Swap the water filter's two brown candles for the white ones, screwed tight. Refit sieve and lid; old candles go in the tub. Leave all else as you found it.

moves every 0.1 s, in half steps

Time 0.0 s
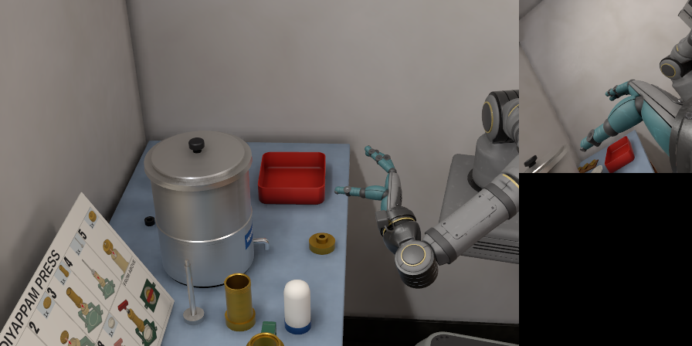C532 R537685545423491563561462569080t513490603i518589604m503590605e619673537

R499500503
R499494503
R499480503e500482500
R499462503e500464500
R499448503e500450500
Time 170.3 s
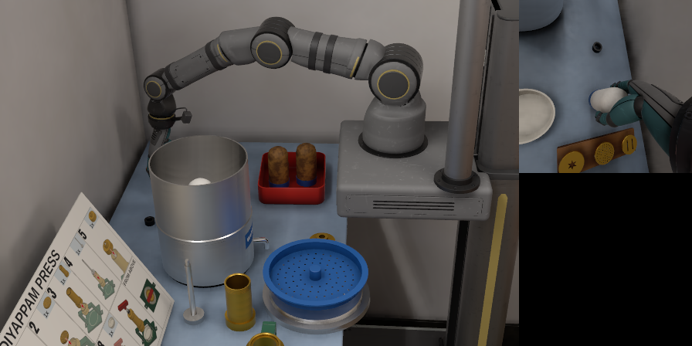C532 R439743653545586525425552458054t515537602i519605596m503602603e502657631

Rt502516494i499488507m501488503
Rt501520491i499487506m502485504
Rt501523490i498488506m502484504
Rt500523489m503484504
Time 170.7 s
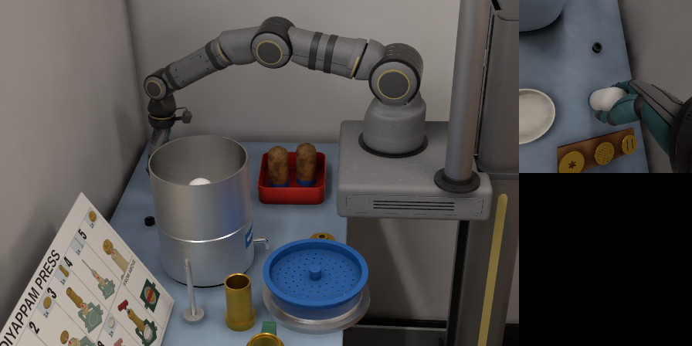C532 R439743653545586525425552458051t515536604i519599599m503600604e502657631

Rt499523489m503484504
Rm503484504
hold
hold
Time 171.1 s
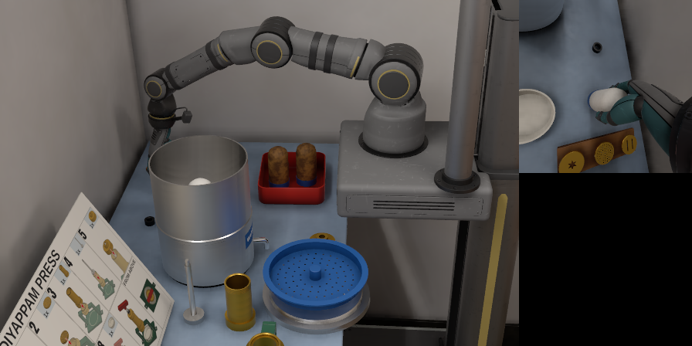C532 R439743653545586525425552458051t512536604i519599600m504599604e502657631

R500478500
R500452500500496500500
R503416489500482500500
R507392477500466500500
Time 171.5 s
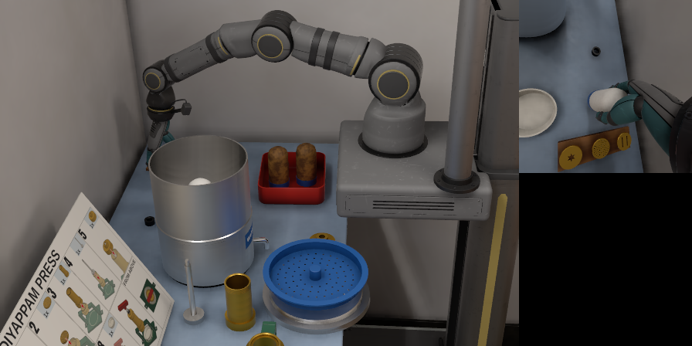C532 R439736653544586527427552455051t512536604i519599600m504599604e504651630

R514376458500446500500
R519372448501430502500
R522370438499416503500e541414470
R524370438498408501500
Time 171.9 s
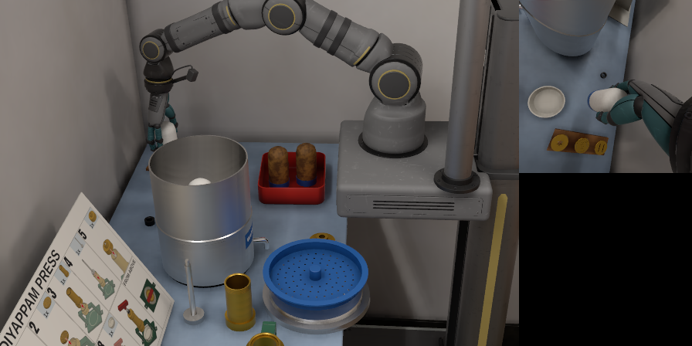C532 R441713644528586543451551430051t512536604i519599600m504599604e510635626

R524370438498402501500
R525372440500398500500
R526376437500398500500
R528382430500398500500
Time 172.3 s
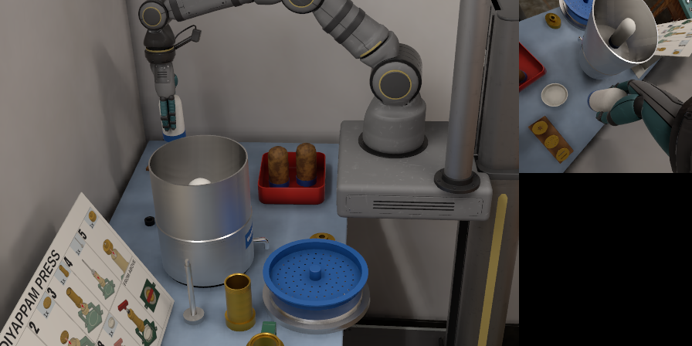C532 R445689633497586551502551414051t512536604i519599600m504599604e519623622

R529394421497402499500
R533410412497406499500
R535436400497412499500
R537462392497420499500
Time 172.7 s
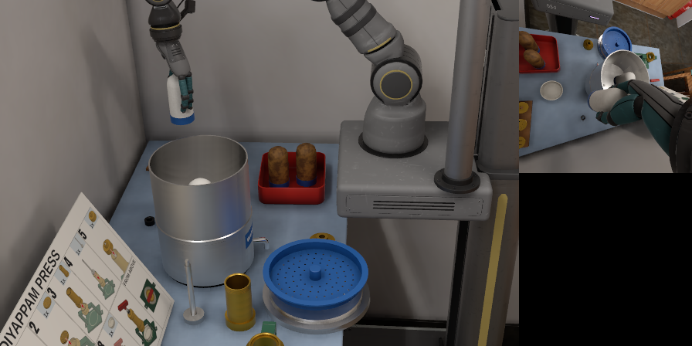C532 R449673616469586539552550431051t512536604i519599600m504599604e526617618

R535486392499432498500
R530504404499444498500
R522516430498460501500
R516520457498474501500
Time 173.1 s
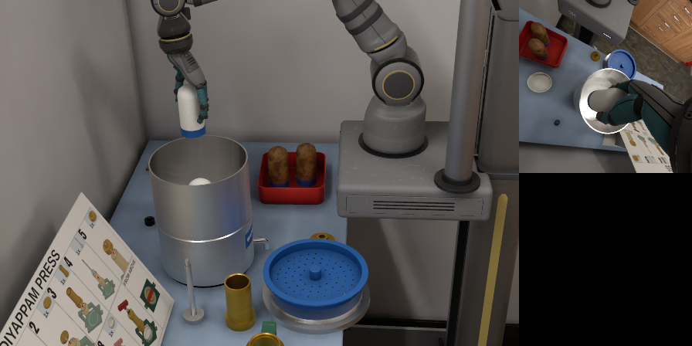C532 R455672598456587524574550455051t512536604i519599600m504599604e530614614

R507514481
R502504493499496498500
R500500500
hold
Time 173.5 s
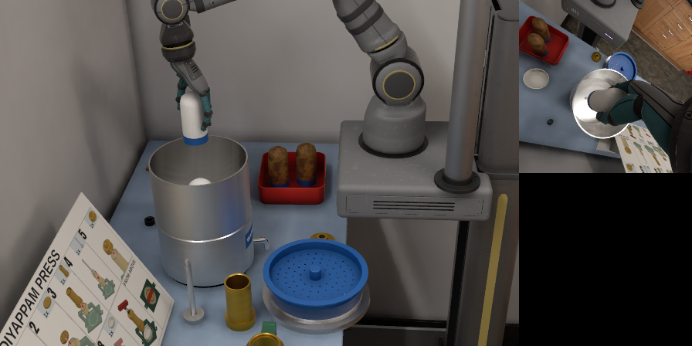C532 R455674595455587522577550459051t512536604i519599600m504599604e530614613

hold
hold
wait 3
R503520501
R503546501
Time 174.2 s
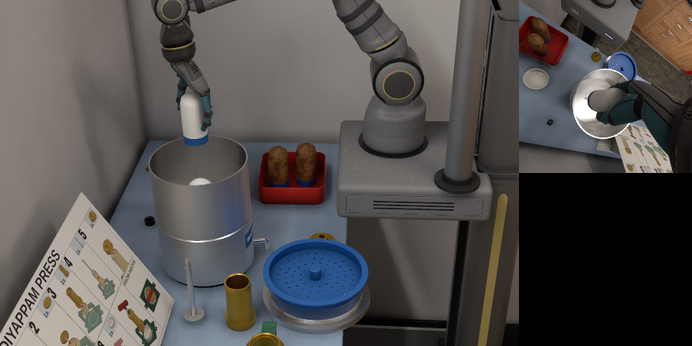C532 R456675595455587522576550459051t512536604i519599600m504599604e530614613

R504572499
R502586499
R503592501502500499500
R503594501
